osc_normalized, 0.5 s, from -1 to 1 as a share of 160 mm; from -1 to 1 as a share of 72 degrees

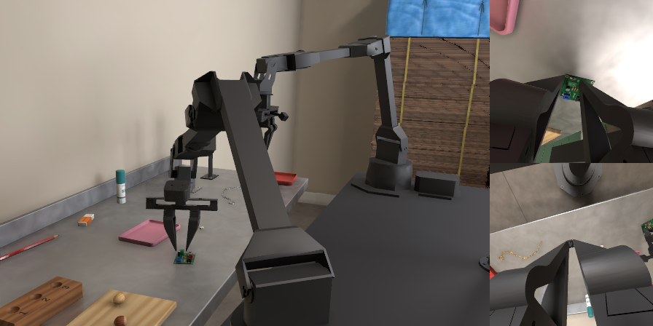R 330 -124 199, 0 1 -100, -10 99 1, 7. L 411 124 22, -10 23 -97, -91 -40 0, 20. Camera -74 901 417, 39 -89 -23, -91 -41 3

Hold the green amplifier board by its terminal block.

[0.000, 0.000, 0.000, 0.000, 0.000, 0.000, 0.92, -0.006, 0.005, -0.003, 0.002, 0.005, 0.004, 0.82]
